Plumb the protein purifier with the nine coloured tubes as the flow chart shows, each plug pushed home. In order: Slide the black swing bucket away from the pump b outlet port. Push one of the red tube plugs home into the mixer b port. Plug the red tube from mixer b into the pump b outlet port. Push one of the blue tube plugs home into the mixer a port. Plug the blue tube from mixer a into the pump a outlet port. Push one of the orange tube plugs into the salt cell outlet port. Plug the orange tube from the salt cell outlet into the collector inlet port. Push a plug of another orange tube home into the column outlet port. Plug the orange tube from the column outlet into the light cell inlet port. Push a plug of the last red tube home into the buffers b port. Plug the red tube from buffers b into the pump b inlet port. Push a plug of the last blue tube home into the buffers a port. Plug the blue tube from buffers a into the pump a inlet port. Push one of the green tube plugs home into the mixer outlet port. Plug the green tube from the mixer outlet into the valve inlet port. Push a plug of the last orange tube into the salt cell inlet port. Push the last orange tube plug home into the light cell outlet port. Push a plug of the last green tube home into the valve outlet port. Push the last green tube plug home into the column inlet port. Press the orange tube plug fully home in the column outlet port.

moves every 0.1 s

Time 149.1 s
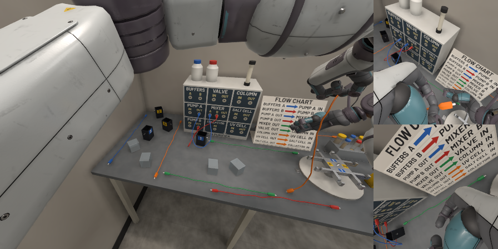C535 R621592377405530503527580553007t524539633i526578635m508554592e645607261 L614542348568573506553457427000t526449633i528433635m509444578e477499316

L505487545495489496500e513492493
L498502547495489496500e509505500
L490523544495489496500
L485533539495489496500
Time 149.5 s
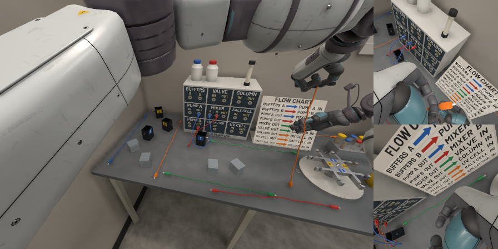C535 R621592377405530503527580553007t524539633i526578635m508554592e645607261 L612545367571570511561448440000t526449633i528433635m509444578e480500316

L482541532495489496500e489534515
L481543526495489496500t502480488i504519488e488532514
L481545521495489496500t501484491i503516491m500499498
L481545519495488497500t501488493i503513493
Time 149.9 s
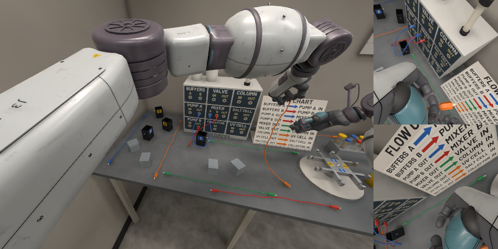C535 R621592377405530503527580553007t524539633i526578635m508554592e645607260 L605561377572567516565441453000t526449633i528433635m509444578e475513321

L481547518494488497500t500489494i502511494e489525509
L481547518494489497500m500500501e488529508
L480547518495489497500e486542509
L480545517495489496500i502512493
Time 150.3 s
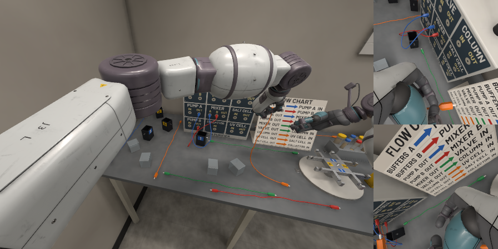C535 R621592377405530503527580553007t524539633i526578635m508554592e645607261 L595584386572565524569434471000t525450634i528433636m509443578e470527325

L481549516494489496500t501487493i502513493
L481547517494489497500t501488493
L481546517495489497500i503512493e492542503
L482545519495489497500e492545500
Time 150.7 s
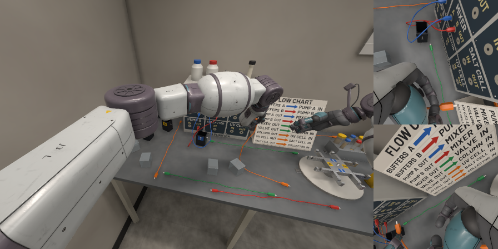C535 R621592377405530503527580553007t524539633i526578635m508554592e645607261 L588601392572563529569429486000t526450634i529433636m509443578e466544327

L485541522495490497500t500487492i501513492e498538498
L490530524496492497500i497512493
L496519523497494498500
L501508522t499484490i498514491
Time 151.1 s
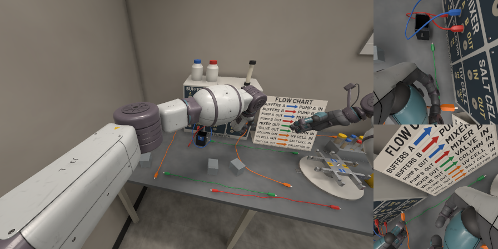C535 R621592377405530503527580553007t524539633i526578635m508554592e645607260 L584615403570563534566425500000t527450634i532434636m509443578e468556326

L504502518t500482488i499516489m500501501
L504501513t501480487i500519487
L502499507t503478485i504521485
L500499503t503481488i504518488m500500499
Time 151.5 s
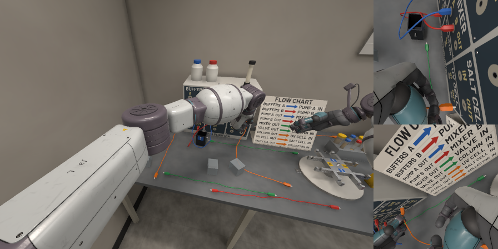C535 R621592377405530503527580553007t524539633i526578635m508554592e645607261 L585616408570563534567425500000t525450634i528433636m509444579e473557325

Lt502485491i503515491m500499498
Lt501488493i502511493
hold
Lm500500501
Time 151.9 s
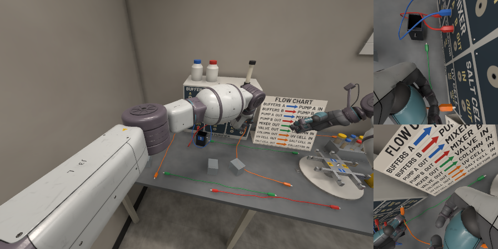C535 R621592377405530503527580553007t524539633i526578635m508554592e645607261 L585615408570563534567425500000t525450634i528433636m509443577e473556325

hold
hold
Li502512493
hold
